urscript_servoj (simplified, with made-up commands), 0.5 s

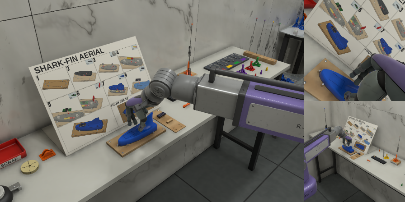R joints -18 90 83 -16 -57 27, 699 178 61, 0 0 -100, 100 -8 0, 26, tips 15 25 123, 23 72 124, 6 61 120, -8 31 78, -18 32 70. Torso joints 558. Base. Camera 161 682 629, 57 -62 -54, -73 -68 0
servoj([-0.3074, 1.5789, 0.083, -0.2720, -0.9879, 0.4690])
rq_move(183)
set_thumb([0.015, 0.025, 0.123])
set_index([0.023, 0.072, 0.124])
set_middle([0.006, 0.061, 0.120])
set_ring([-0.008, 0.031, 0.078])
set_little([-0.018, 0.032, 0.070])
set_torso([0.558])
set_base([0.000, 0.000, 0.0000])

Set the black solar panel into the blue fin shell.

rq_move(77)
set_thumb([0.015, -0.010, 0.122])
set_index([0.016, 0.103, 0.119])
set_middle([0.006, 0.036, 0.089])
set_ring([-0.009, 0.031, 0.078])
set_little([-0.018, 0.033, 0.070])
